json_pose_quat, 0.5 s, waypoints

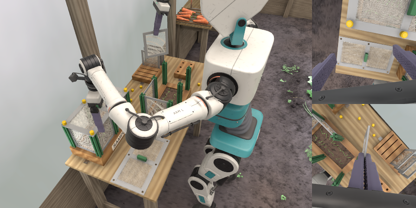R 502 -137 417, 17 15 -97, 68 -73 1, 3. L 450 400 308, 0 0 -100, 42 -91 0, 128. Base. Camera -82 867 1025, 37 -61 -70, -87 -48 -4
{"right": {"position": [0.502, -0.137, 0.417], "rotation": [0.040, -0.924, -0.365, -0.109], "gripper": 0.003}, "left": {"position": [0.450, 0.400, 0.308], "rotation": [0.000, 0.977, 0.215, 0.000], "gripper": 0.128}, "base": [0.000, 0.000, 0.000]}

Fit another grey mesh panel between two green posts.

{"right": {"position": [0.367, -0.011, 0.416], "rotation": [0.065, -0.776, -0.622, -0.080], "gripper": 0.000}}
